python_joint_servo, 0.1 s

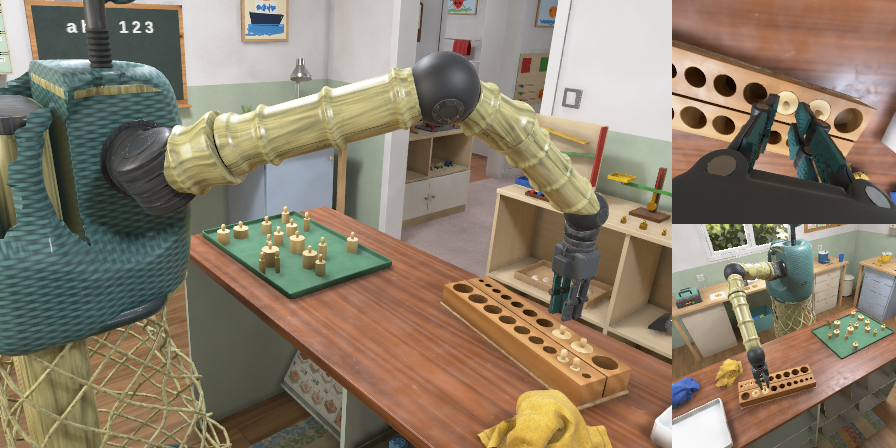R joints 122 44 11 71 -41 -54 6, 799 -645 126, 0 0 -100, -21 -98 0, 24. Torso joints 694. Base. Camera -284 -1191 727, 57 74 -36, 80 -60 3
arm.servo_j([2.126, 0.761, 0.197, 1.240, -0.713, -0.939, 0.102])
arm.gripper.move(0.024)
torso.move(0.694)
base.move(0.000, 0.000, 0.000)

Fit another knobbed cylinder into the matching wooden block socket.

arm.servo_j([2.177, 0.749, 0.181, 1.306, -0.729, -0.935, 0.150])
